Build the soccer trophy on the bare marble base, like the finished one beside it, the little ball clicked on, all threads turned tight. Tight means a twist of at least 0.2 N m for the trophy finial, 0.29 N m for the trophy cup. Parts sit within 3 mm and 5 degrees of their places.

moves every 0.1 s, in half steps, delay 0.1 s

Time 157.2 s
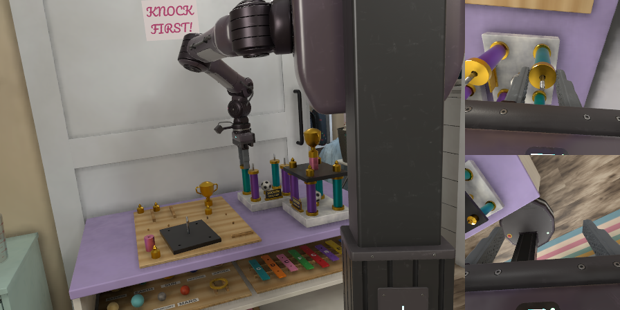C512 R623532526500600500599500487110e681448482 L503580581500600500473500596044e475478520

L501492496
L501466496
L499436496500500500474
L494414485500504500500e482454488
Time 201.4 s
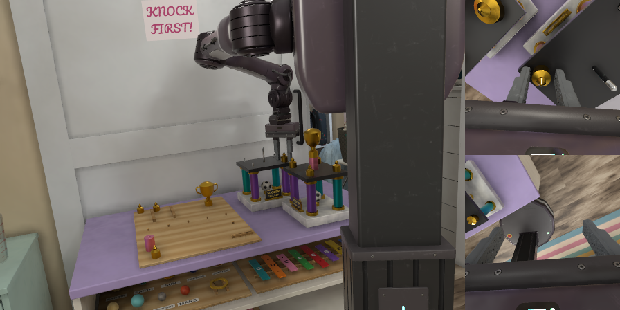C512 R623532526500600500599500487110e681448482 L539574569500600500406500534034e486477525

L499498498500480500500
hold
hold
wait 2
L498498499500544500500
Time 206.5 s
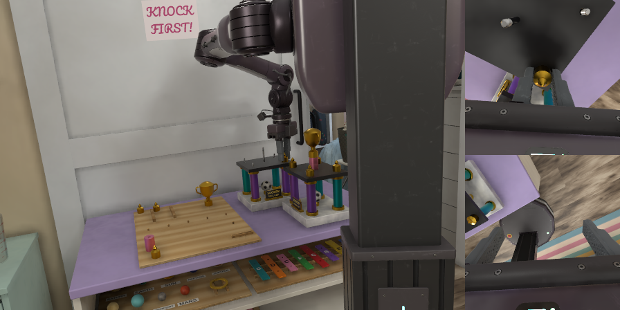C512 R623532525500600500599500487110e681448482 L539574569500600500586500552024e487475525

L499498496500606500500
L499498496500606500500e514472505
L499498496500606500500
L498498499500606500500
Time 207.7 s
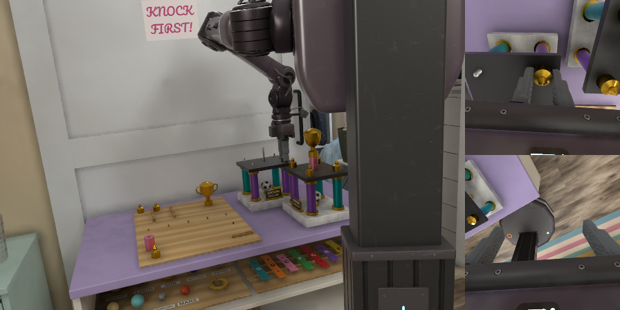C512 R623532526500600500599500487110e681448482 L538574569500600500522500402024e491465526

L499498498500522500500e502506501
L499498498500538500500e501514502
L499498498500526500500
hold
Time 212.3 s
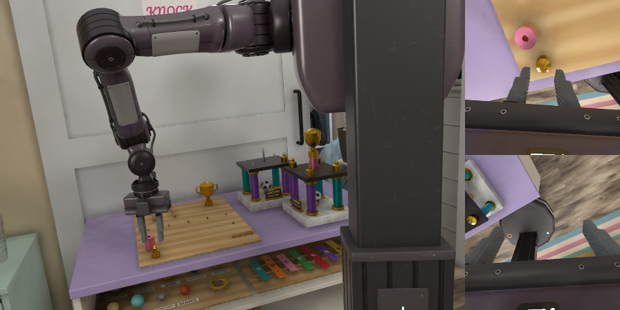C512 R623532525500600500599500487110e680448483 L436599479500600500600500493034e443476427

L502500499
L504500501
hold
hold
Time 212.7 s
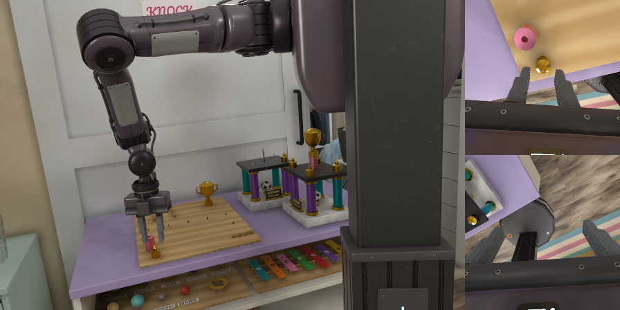C512 R622532526500600500599500487110e680448483 L437600480500600500600500493034e442476428

hold
L501514496
L501530496
L502538499
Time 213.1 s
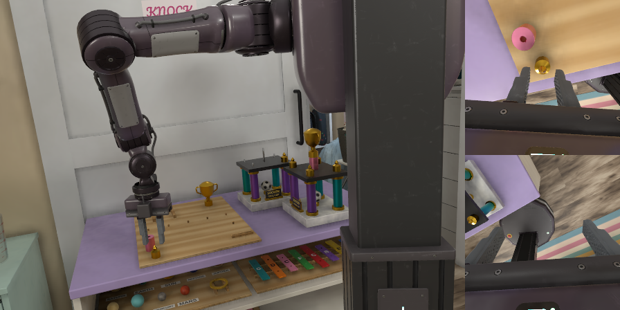C512 R623532525500600500599500487110e680448483 L437603479500600500600500493034e442477430

L502536499e493518527
L501526498
L501516498
hold
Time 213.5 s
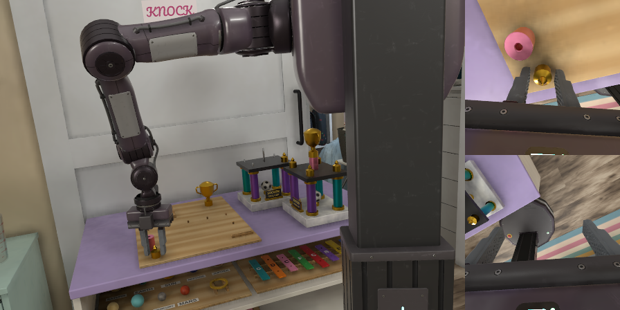C512 R622532526500600500599500487110e680448483 L437610479500600500600500493034e440480434

L501500498
L501500498500500500479
hold
hold
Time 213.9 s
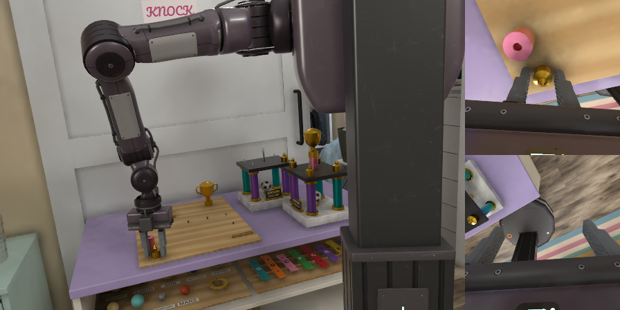C512 R623532526500600500599500487110e680448483 L437610479500600500600500493034e440480435

hold
hold
hold
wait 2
L504468499500498500500
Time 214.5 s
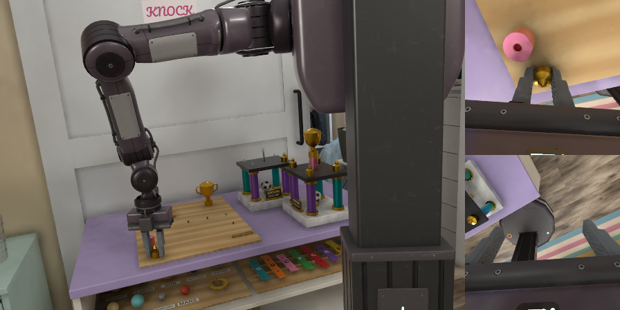C512 R623532526500600500599500487110e680448483 L437610479500600500600500493024e440480435

L507436504500494500500e512484459
L519420516500486500500e513484457
L532416533500480500500e508490477
L547426551500476500500e499498502
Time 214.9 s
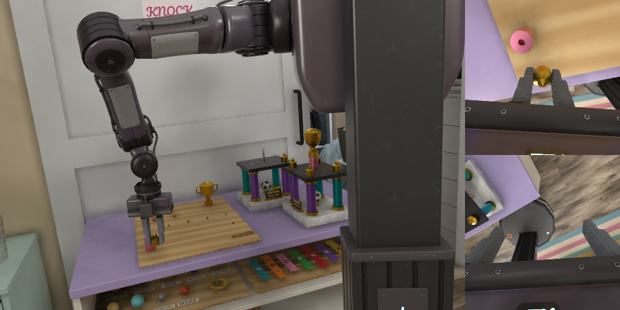C512 R623532525500600500599500487110e681448483 L439597482500600500600500501024e443476426

L557444563500474500500e491510527
L561456572499474498500e484516548
L564464574499472498500
L566468573500470500500
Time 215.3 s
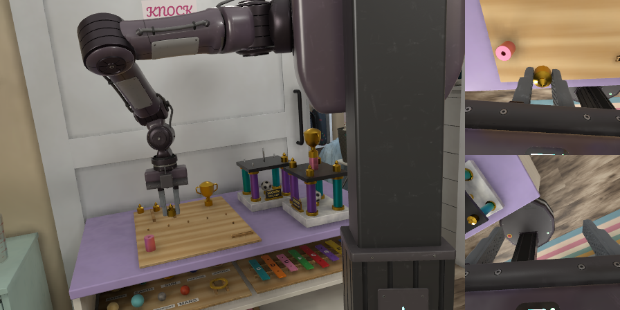C512 R623532526500600500599500487110e680448483 L452585497500600500598500521024e440479435

L568470573500468500500
L568468575500466500500
L568470573500466500500
L568470573500466500500
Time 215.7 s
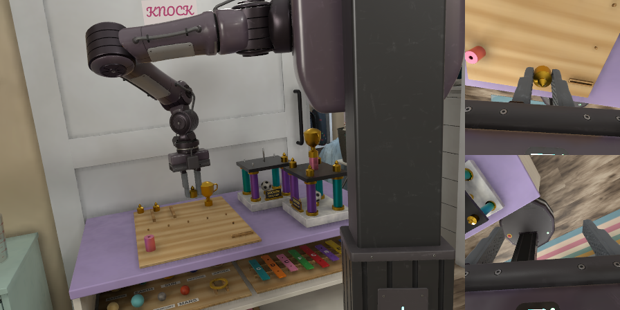C512 R623532526500600500599500487110e680448483 L466578514500600500590500544024e437478456

L566470573500464500500
L566470573500464500500
L566470573502464499500
L566470573502464499500
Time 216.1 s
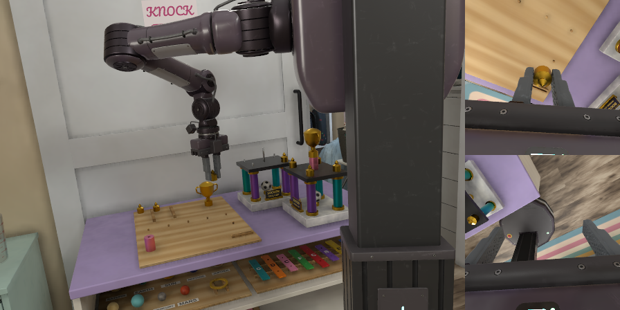C512 R622532526500600500599500487110e680448483 L481572531500600500575500566024e441474479

L565470571500464500500
L565468571500464500500e553478593
L566468573500464500500
L566468573502466499500
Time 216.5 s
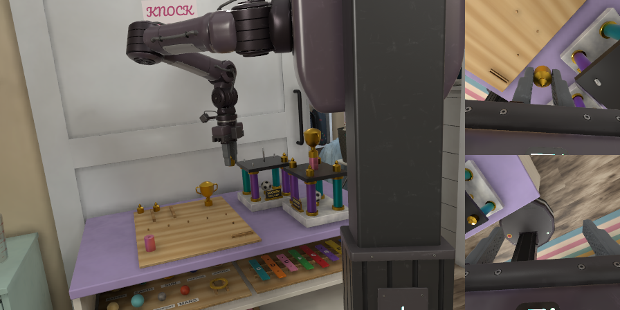C512 R623532526500600500599500487110e681447483 L495566548500600499553500584024e452470498

L567470571502466499500
L565470571500468500500e574476571
L566470573500468500500e583464568
L566468575502470499500e585476562
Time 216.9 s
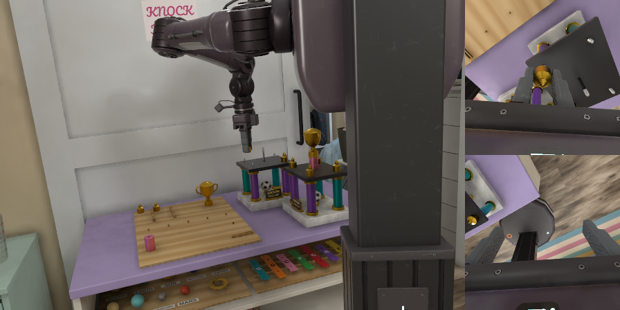C512 R623532526500600500599500487110e681448482 L510559565500600499530501595024e467464513

L566472573502472499500e588494557
L563484572500472500500e595506553
L563498572500474500500e604514548
L554528560502478499500e600530539
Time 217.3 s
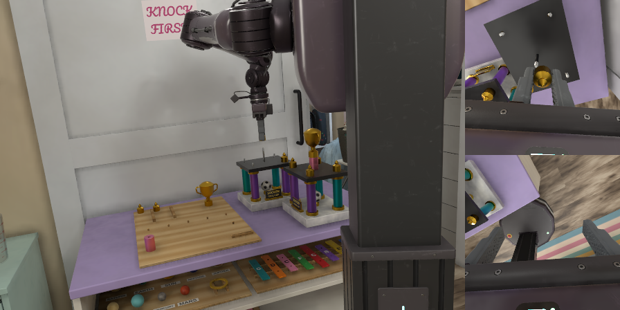C512 R623532526500600500599500487110e681448483 L525555582500600499508501600024e487464525

L539554545502482501500
L518558522502488499500
L504550505502492499500
L495528497
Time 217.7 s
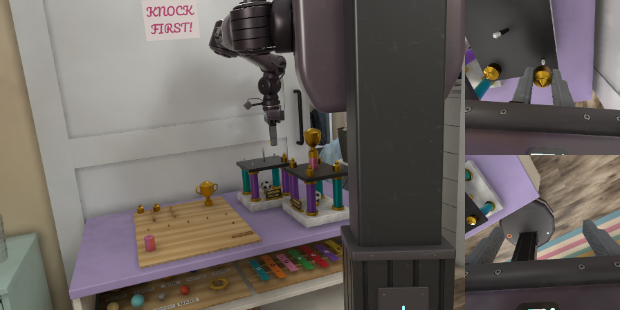C512 R623532526500600500599500487110e681448482 L533566590500600499496501600024e498473528

hold
hold
hold
hold
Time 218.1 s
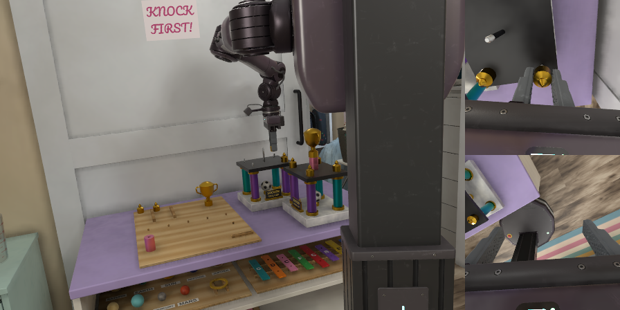C512 R623532525500600500599500487110e681448482 L532568590500600500495500600024e498473528

hold
hold
L496498495
hold
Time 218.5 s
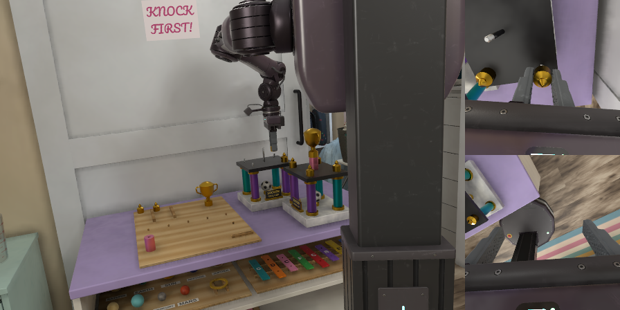C512 R623532526500600500599500487110e681448482 L532568590500600500495500600024e498473528

hold
hold
L499504496
L499510496
L499512496
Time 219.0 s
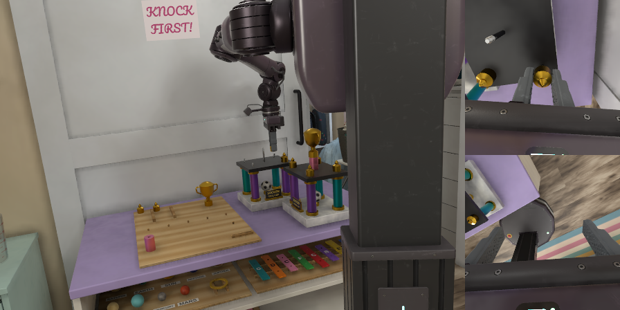C512 R623532526500600500599500487110e681448482 L532569590500600500495500600024e498474528

L499510496
L499512498
L499514498
L499512496
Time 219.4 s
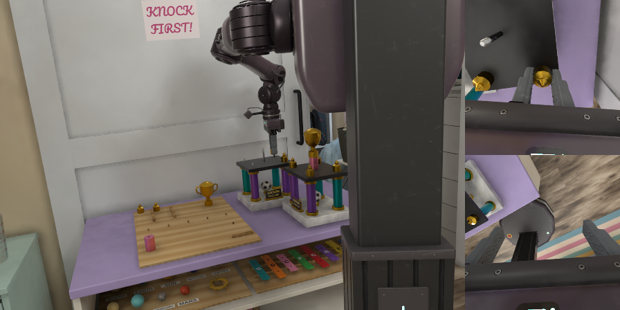C512 R623532525500600500599500487110e681448482 L532572590500600500495500600024e499476528

L499506496
L497502497
hold
hold
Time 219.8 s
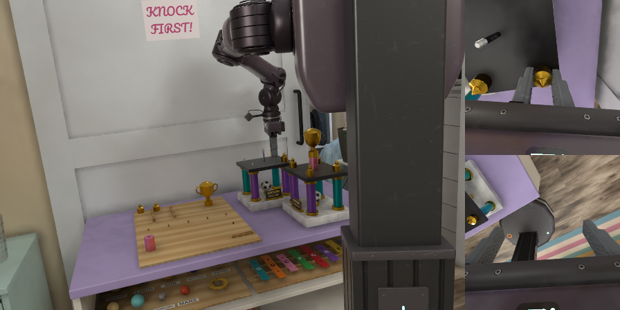C512 R623532525500600500599500487110e681448482 L532573590500600500495500600024e500476529

hold
L497502497500542500500
L497502497501584502500
L497502497501596502500
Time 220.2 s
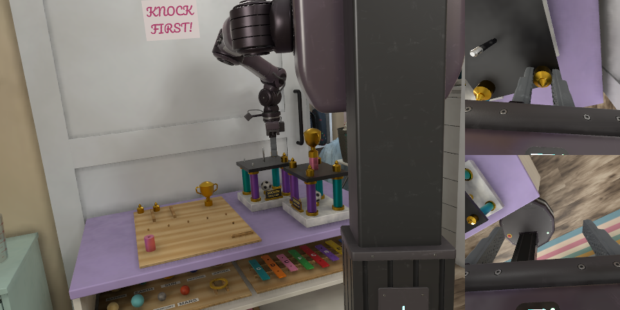C512 R623532525500600500599500487110e681448482 L532573590500600500526500597024e500475529

L497502497500598500500
L497502497500600500500
L497500497501600502500e513498501
L499500498500600500500e509508504
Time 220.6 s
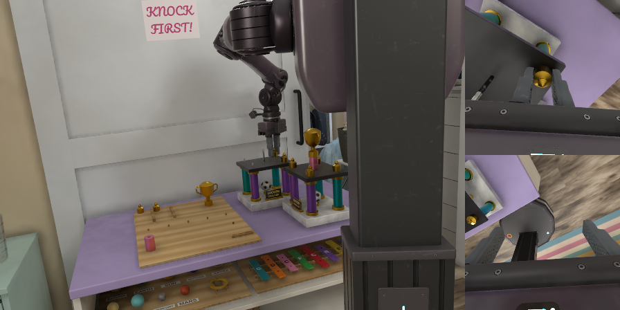C512 R623532525500600500599500487110e681448483 L532573590500600500585500552024e501472529

L499500498500598500500e509510502
L499500496500598500500
L499500496500598500500e509500502
L499500496500598500500e507506502
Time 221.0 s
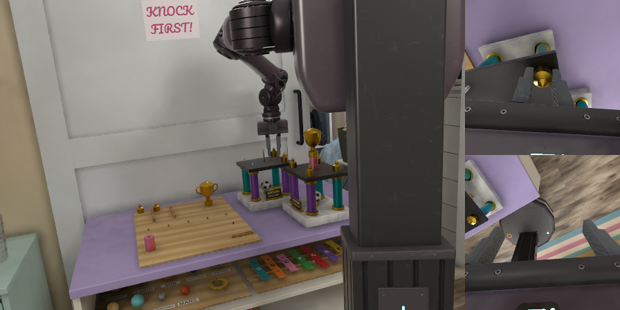C512 R623532526500600500599500487110e681448482 L532573590500600500598500479024e501471529

L499500496500598500500e507508502
L499500496500598500500e509506502
L499500496500598500510e509506502
L499500496500598500509e507506504
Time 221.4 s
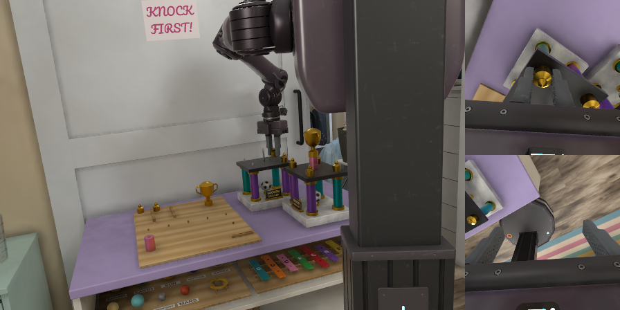C512 R623532525500600500599500487110e681448482 L532573590500600500557500418024e501471529

L499500496500590500500
L499500496500556500500e511504501
L501498498502512499500
L499498498500456500500
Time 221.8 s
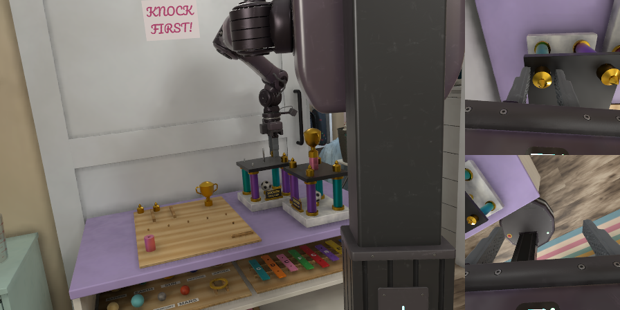C512 R623532526500600500599500487110e681448482 L532574590500600500519500402033e501471529

L499498496500412500500
L499500496500394500500
L498498499500392500500
L498498499500392500500
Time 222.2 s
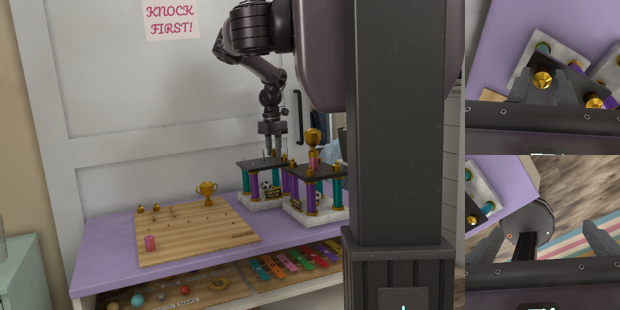C512 R623532526500600500599500487110e681448482 L532574590500600500581500441033e500476529

L499498496500392500500e508518500
L499498496500392500500
L499498496500392500500
L497500497500392500500e511510501
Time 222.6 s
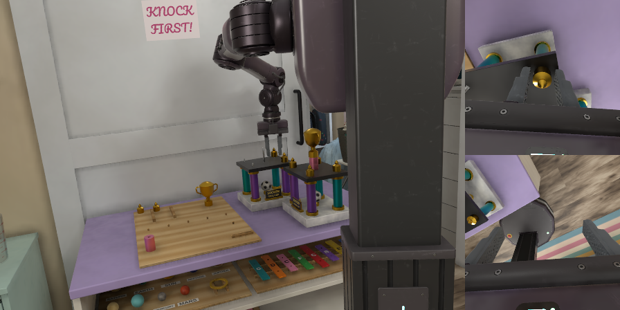C512 R623532526500600500599500487110e681448482 L532574590500600500598500520033e499480528

L497500497500392500500
L501496498502392499500e509502504
L498498494500392500500e509498502
L499498496500392500500e510500499
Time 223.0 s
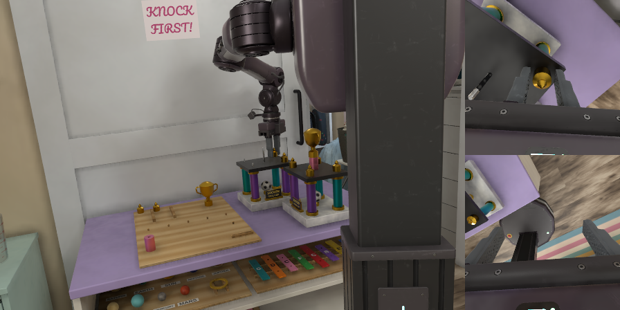C512 R623532526500600500599500487110e681448482 L532574590500600500551500586033e499480528

L499498496500392500500e511504501
L499498496500392500500e511504501
L499498496500392500500e511504501
L499498496500392500500e510502499
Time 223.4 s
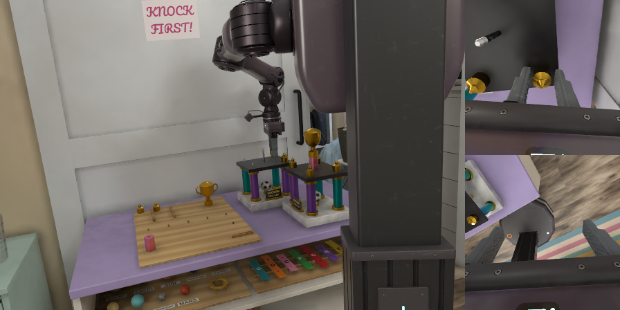C512 R623532526500600500599500487110e681448482 L532574590500600500471500596033e499480528

L499498496500392500500
L501498496500392500500e513504503
L498500494500392500480e511496503
L501498496500392500500
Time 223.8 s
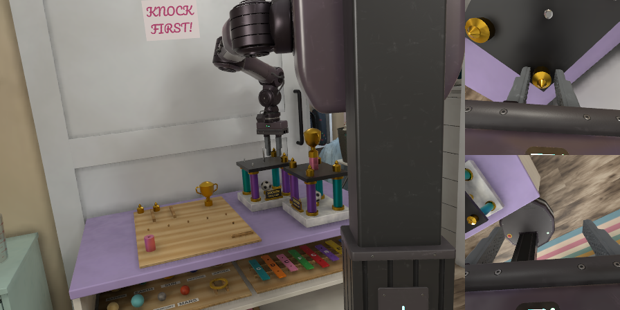C512 R623532526500600500599500487110e681448482 L532574590500600500410500543033e499480528

L499498496500398500500e510504499
L499500496500438500500
L499496496500480500500
hold
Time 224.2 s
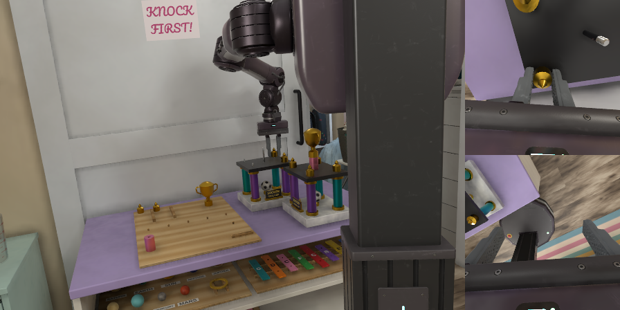C512 R623532526500600500599500487110e681448482 L532574590500600500400500495024e499481528

hold
hold
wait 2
L499496496502546499500
L499496496502592499500
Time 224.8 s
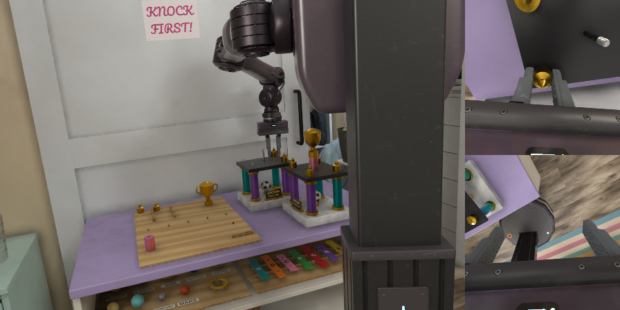C512 R623532526500600500599500487110e681448482 L532574590500600500400500510024e498480528

L499496496500606500500
L499496496500608500500e518476505
L499496496500608500500
L499496496500608500500
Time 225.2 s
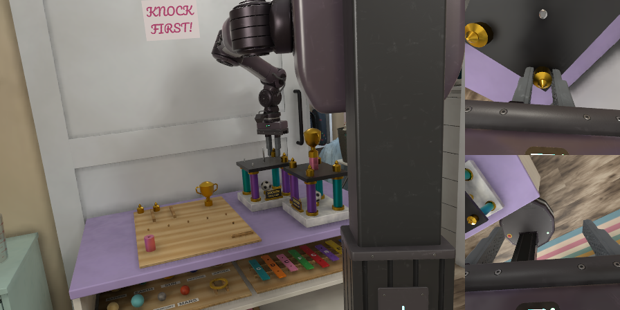C512 R623532526500600500599500487110e681448482 L532574590500600500440500580024e500475529

L499496496500608500500
L499496496500608500500
L499496496500608500500e511502503
L499496496500608500500
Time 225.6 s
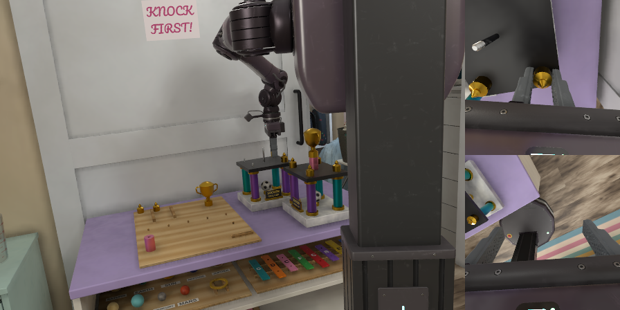C512 R623532526500600500599500487110e681448482 L532574590500600500518500598024e501472529

L499496496500608500500e509506504
L499496496500610500500e509506504
L499496496500608500500e513502501
L499496496500608500500e511508501
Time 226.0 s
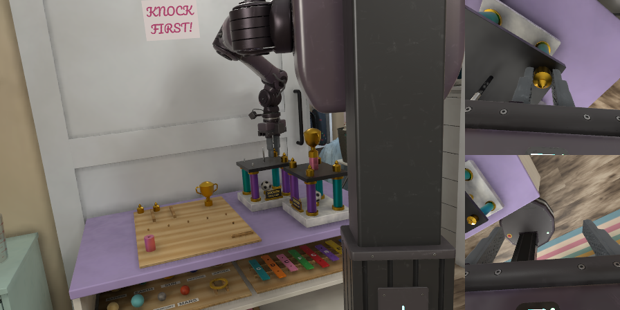C512 R623532526500600500599500487110e681448482 L532574590500600500585500552024e501472529

L499496496500608500500e509512502
L499496496500608500500
L499496496500608500500e513500503
L499496496500608500500e509506504
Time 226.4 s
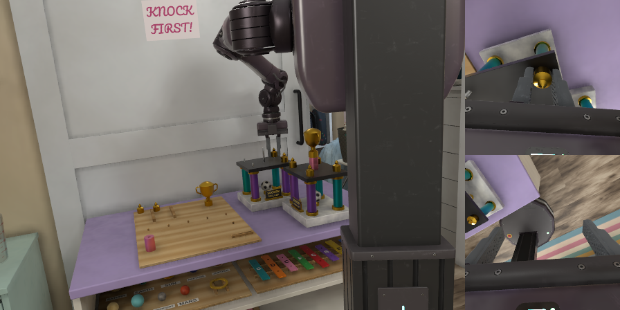C512 R623532526500600500599500487110e681447482 L532574590500600500596500472024e501472529

L499496496500608500500e509506502
L499496496500610500510e509506504
L499496496500610500509e509506504
L499496496500600500500
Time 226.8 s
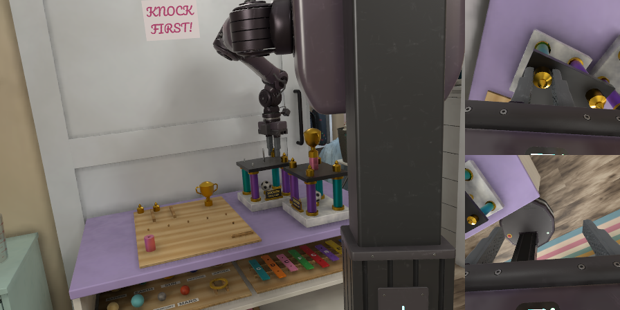C512 R623532526500600500599500487110e681448482 L532574590500600500543500410024e501472529

L497496497500562500500
L497496497500514500500
L501498496500456500500
L499500496500412500500
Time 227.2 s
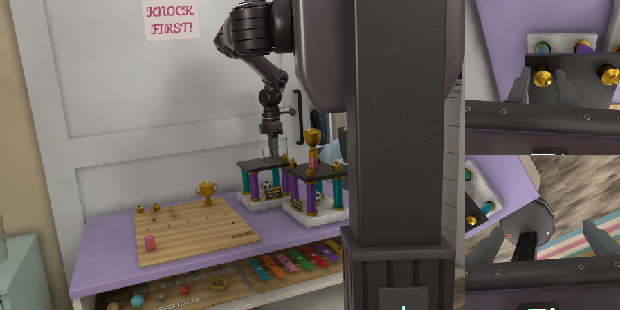C512 R623532525500600500599500487110e681448482 L532574590500600500532500405033e501471529

L497500497500396500500
L497500497500392500500
L499498496500392500500
L499498496500392500500
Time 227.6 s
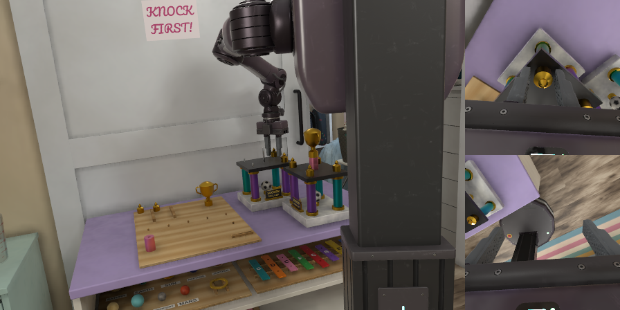C512 R623532526500600500599500487110e681448482 L532574590500600500591500459033e500477529

L498498494500392500500
L498498494500392500500
L499498496500392500500e511508503
L501500496500392500500
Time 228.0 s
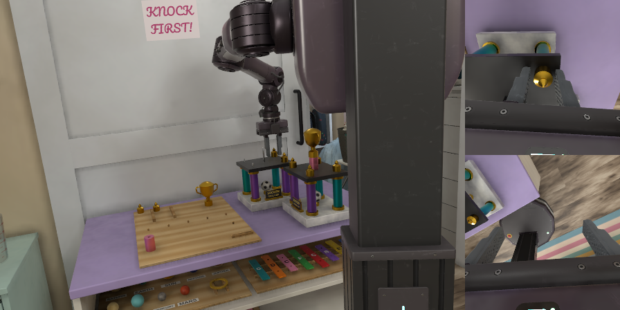C512 R623532526500600500599500487110e681448482 L532574590500600499592500540033e498480528

L501498498501392502500e515500500
L499500496500390500500
L499496498502392499500e509500504
L497498497500392500500e514498505
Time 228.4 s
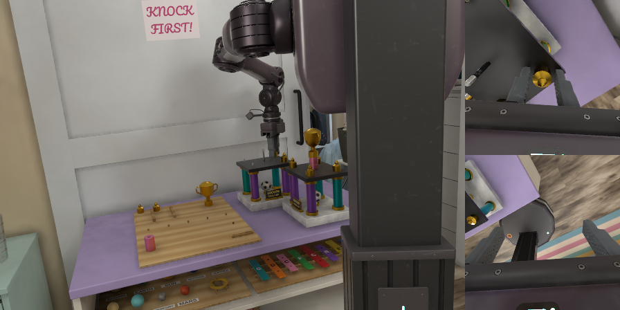C512 R623532526500600500599500487110e681447482 L532574590500600500532500595033e498480528

L499496498500392500500e516502504
L499498496500392500500e511504501
L501498496500392500500e510500499
L499498496500392500500
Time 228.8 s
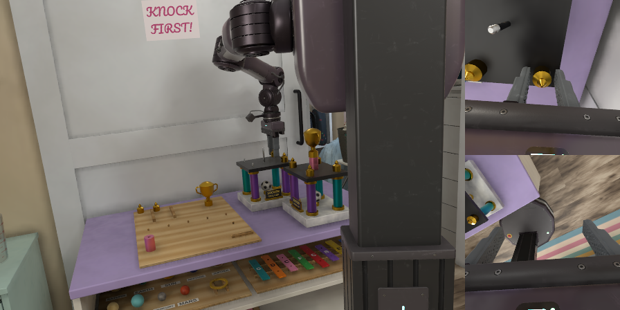C512 R623532526500600500599500487110e681448482 L532574590500600500451500587033e499480528

L499498496500392500500e510504499
L496500495500392500480
L499498496500392500500e510502499
L499500496500398500500
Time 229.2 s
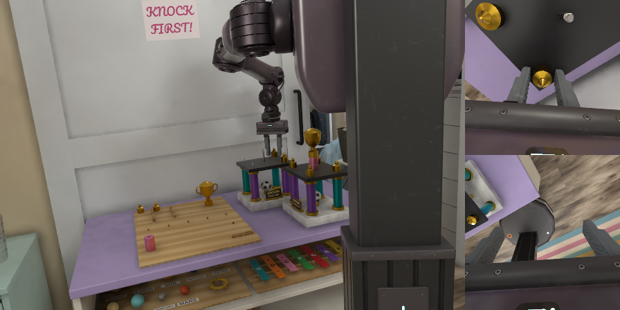C512 R623532526500600500599500487110e681448482 L532574590500600500403500523033e499481528

L501498498500438500500
L498498494500478500500
L498498494
hold
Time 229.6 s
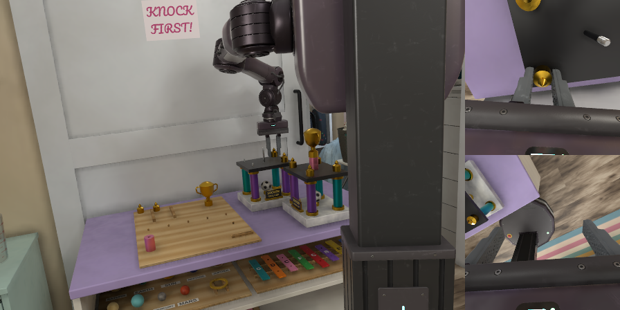C512 R623532526500600500599500487110e681448482 L532574590500600500400500494024e498482528

hold
hold
L498498494500548500500e514488506
L498498494500594500500
L498498494500608500500
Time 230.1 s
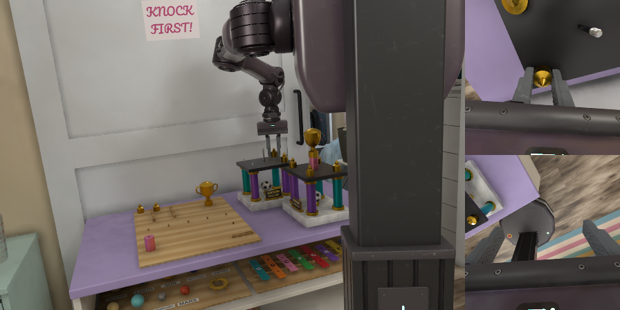C512 R623532526500600500599500487110e681448482 L532574590500600500404500529024e499479528

L498498494500610500500
L498498494500610500500
L499498496500610500500e520476505
L497498497500610500500
